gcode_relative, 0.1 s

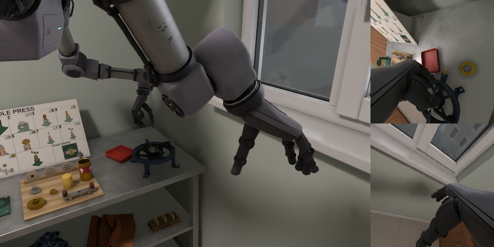R 487 -386 411, 0 0 -100, 100 0 0, 96, tips 15 -12 123, 26 105 124, 5 106 125, -16 106 122, -40 102 103. L 329 500 168, 42 -41 -81, 87 -9 49, 29, tips 15 -25 125, 22 -69 126, 5 -68 126, -11 -40 66, -27 -37 60. Base. Camera 253 -793 674, 19 91 -37, 98 -21 -1

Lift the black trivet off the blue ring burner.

T2 G91 G1 X2.0 Y-13.1 Z-0.3 A3.6 B0.4 C-5.8 S19.7
T2 M100 (index) -0.1 1.8 0.4
